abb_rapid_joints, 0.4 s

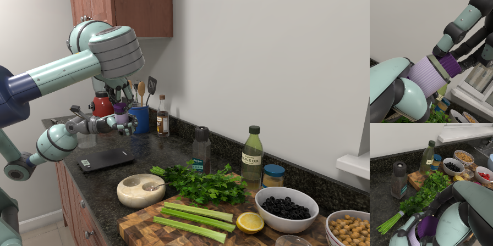R joints 110 18 -86 112 84 -113 153, 475 -28 305, 16 23 -96, 52 -85 -12, 32, tips 14 23 124, 24 69 125, 6 72 125, -10 43 55. L joints 15 12 -32 126 20 -40 73, 491 -68 228, 19 -96 -20, -95 -14 -27, 0, tips 22 -63 103, 23 -61 122, 5 -32 96, -10 -32 96. Torso joints 486. Camera 178 -847 486, 54 80 -28, 83 -56 -1
T_ROB_R: MoveAbsJ [109.8,18.2,-85.8,111.7,84.2,-113.2,153.0], vmax, fine, tool0;
T_ROB_R: g_MoveTo 32.4;
T_ROB_R: Set_thumb [13.8,23.1,124.0];
T_ROB_R: Set_index [24.0,68.8,125.2];
T_ROB_R: Set_middle [6.2,72.1,125.1];
T_ROB_R: Set_ring [-9.9,43.1,55.2];
T_ROB_L: MoveAbsJ [15.2,12.0,-32.4,126.4,19.9,-39.9,73.3], vmax, fine, tool0;
T_ROB_L: g_MoveTo 0.0;
T_ROB_L: Set_thumb [21.9,-62.5,103.5];
T_ROB_L: Set_index [23.4,-61.3,122.1];
T_ROB_L: Set_middle [5.4,-32.3,95.7];
T_ROB_L: Set_ring [-9.5,-32.1,95.7];
Set_torso [485.6];

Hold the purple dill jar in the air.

T_ROB_R: MoveAbsJ [112.7,19.2,-89.0,113.7,84.1,-108.9,150.0], vmax, fine, tool0;
T_ROB_R: g_MoveTo 17.4;
T_ROB_R: Set_thumb [19.8,65.8,105.1];
T_ROB_R: Set_index [20.5,45.2,117.2];
T_ROB_R: Set_middle [5.5,48.1,115.1];
T_ROB_R: Set_ring [-9.9,43.2,55.1];
T_ROB_L: MoveAbsJ [15.2,12.0,-32.4,126.2,19.8,-39.9,73.2], vmax, fine, tool0;
T_ROB_L: Set_thumb [26.4,-83.7,78.8];
T_ROB_L: Set_index [20.8,-44.5,114.9];
T_ROB_L: Set_middle [5.3,-24.6,76.7];
T_ROB_L: Set_ring [-7.0,-23.6,76.8];
Set_torso [487.3];
